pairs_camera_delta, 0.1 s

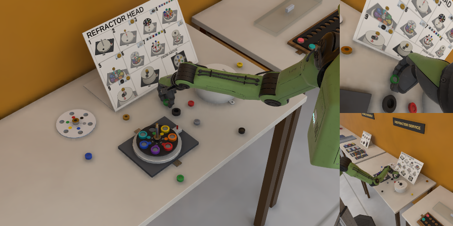R -10 -44 1855, -2 71 70, -46 -63 63, 26, tips 15 26 124, 24 67 125, 6 67 125, -10 40 66. Base. Camera 1286, 1 -71 -70

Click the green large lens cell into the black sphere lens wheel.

position x=+0 y=+0 z=+0 rotation rx=-0.1 ry=+0.0 rz=+0.0 grip=-17 thumb thumb_x=+0 thumb_y=+3 thumb_z=+0 index index_x=+0 index_y=-5 index_z=+0 middle middle_x=+0 middle_y=-5 middle_z=+0 ring ring_x=+0 ring_y=+0 ring_z=+0 | base forward=+0 left=+0 turn_left=+0.0
